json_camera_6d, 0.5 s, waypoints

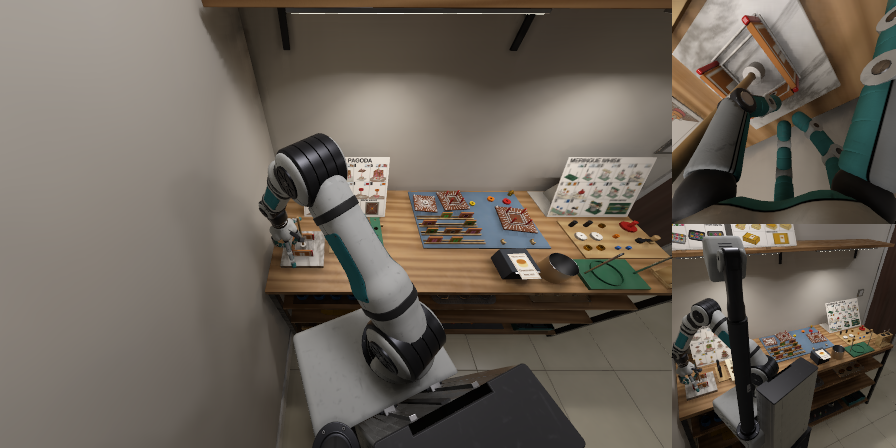R -200 78 958, 5 55 83, -100 2 5, 21, tips 0 -19 146, 113 -37 129, 10 15 146, -11 15 147, -112 -36 130. Base. Camera 1761, 0 -62 -78
{"arm": {"position": [-0.200, 0.078, 0.958], "rotation": [-0.007, 0.833, -0.553, -0.999, 0.022, 0.046], "gripper": 0.021, "thumb": [0.000, -0.019, 0.146], "index": [0.113, -0.037, 0.129], "middle": [0.010, 0.015, 0.146], "ring": [-0.011, 0.015, 0.147], "little": [-0.112, -0.036, 0.130]}, "base": [0.000, 0.000, 0.000]}

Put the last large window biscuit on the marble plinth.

{"arm": {"position": [-0.167, 0.033, 0.849], "rotation": [-0.115, 0.825, -0.553, -0.991, -0.059, 0.118], "gripper": 0.021, "thumb": [0.000, -0.018, 0.146], "index": [0.113, -0.036, 0.129], "middle": [0.011, 0.015, 0.147], "ring": [-0.011, 0.015, 0.147], "little": [-0.113, -0.037, 0.129]}, "base": [0.000, 0.000, 0.000]}
